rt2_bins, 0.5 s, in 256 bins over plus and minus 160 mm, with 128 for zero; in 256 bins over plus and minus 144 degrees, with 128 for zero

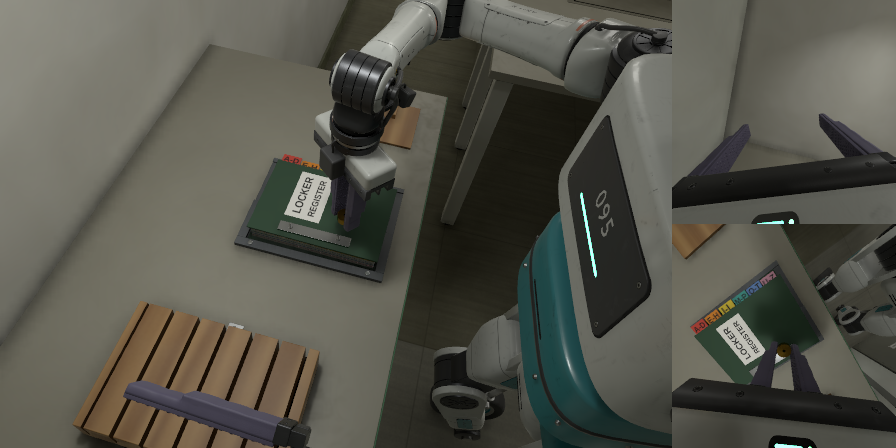R 390 -164 88, 0 -1 -100, -65 76 0, 25. L 523 278 296, 99 -16 -4, -12 -89 44, 128. Base. Camera 379 325 735, 3 -59 -81, -99 -14 6

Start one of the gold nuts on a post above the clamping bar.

0 133 143 120 128 128 133 255 128 128 128 128 128 128 0 128 128 128
